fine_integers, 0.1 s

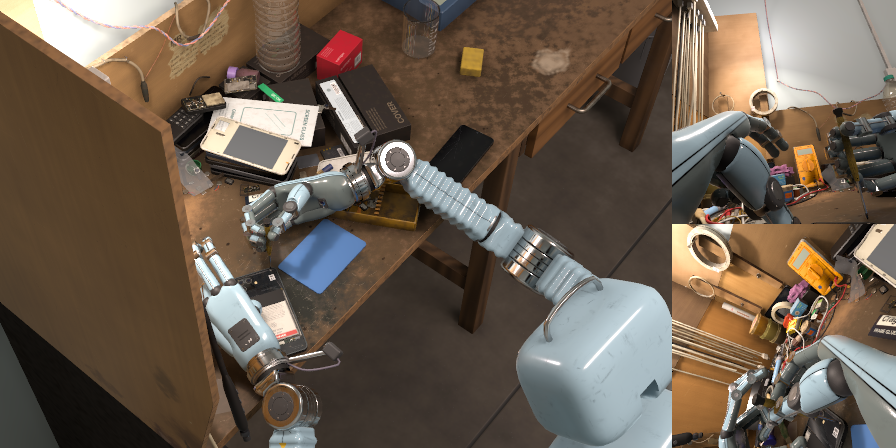R 785 -2 860, -41 90 13, 84 43 -32, 4, tips 17 76 127, 24 94 124, 7 100 128, -11 108 123, -28 111 106. L 791 80 822, 59 -54 -60, -73 -6 -68, 108, tips 15 -30 126, 25 -155 128, 6 -155 127, -9 -63 72, -21 -61 62. Camera 79 683 2145, 39 -47 -79, -77 -64 0
78462,-221,86012,-9890,-10944,-6675,420,1737,7637,12719,2397,9412,12433,739,10002,12770,-1136,10836,12256,-2774,11133,10601,79068,7981,82205,-17411,20742,-13524,10800,1488,-3029,12638,2456,-15520,12776,618,-15525,12698,-932,-6282,7166,-2065,-6095,6235

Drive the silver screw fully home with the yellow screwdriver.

78449,-50,86090,-9163,-11484,-5733,0,1910,8303,12512,2265,8611,12145,805,10041,12730,-1134,10846,12260,-2764,11062,10632,79114,7958,82069,-17376,20731,-13542,10800,1413,-2859,12604,2451,-15519,12779,615,-15523,12694,-958,-6299,7118,-1993,-6105,6234
